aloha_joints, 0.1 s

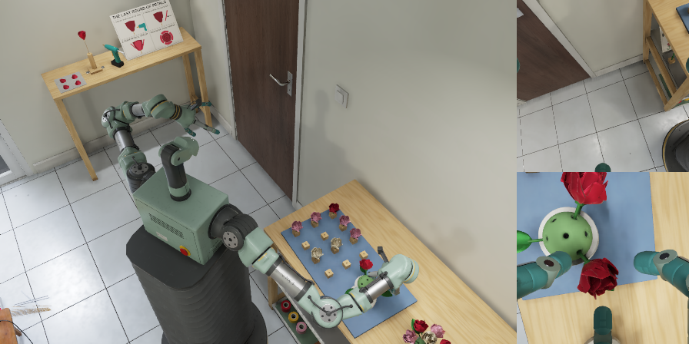R joints -22 66 45 81 122 -116 78, 316 -654 223, 31 22 -93, 46 -89 -6, 60, tips 0 -38 147, 33 19 146, -33 19 146. L joints 84 64 -42 142 -128 108 -64, 419 221 493, 65 -32 -69, -33 -94 13, 142, tips 0 82 147, 71 -41 147, -71 -41 147. Torso joints 487. Base. Camera -583 -760 1708, 54 39 -74, 56 -83 -4
[1.469, 1.117, -0.732, 2.478, -2.233, 1.880, -1.121, 1.00, 0.000, 0.082, 0.147, 0.071, -0.041, 0.147, -0.071, -0.041, 0.147, -0.391, 1.148, 0.788, 1.414, 2.121, -2.017, 1.369, 0.42, 0.000, -0.038, 0.147, 0.033, 0.019, 0.146, -0.033, 0.019, 0.146, 0.487, 0.000, 0.000, 0.000]

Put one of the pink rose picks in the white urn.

[1.468, 1.118, -0.732, 2.478, -2.234, 1.879, -1.121, 1.00, 0.000, 0.082, 0.147, 0.071, -0.041, 0.147, -0.071, -0.041, 0.147, -0.365, 1.158, 0.713, 1.673, 2.026, -1.940, 1.461, 0.43, 0.000, -0.038, 0.147, 0.033, 0.019, 0.146, -0.033, 0.019, 0.146, 0.487, 0.000, 0.000, 0.000]
